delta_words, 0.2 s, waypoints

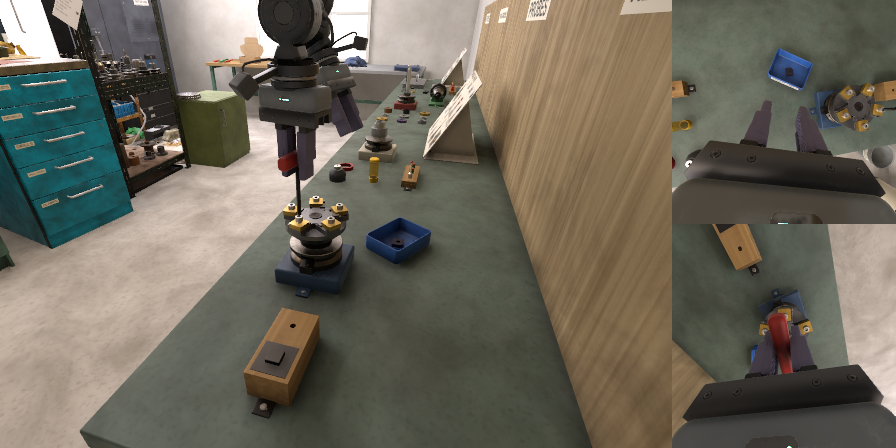R -58 197 518, 0 100 0, -89 0 46, 21. L 32 187 739, 42 87 -28, -56 0 -83, 36. Base. Camera 424, 1 50 87, 100 -1 0

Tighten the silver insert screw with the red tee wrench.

R left 1 up 1 ccw 26 close 21 L right 0 B500500500
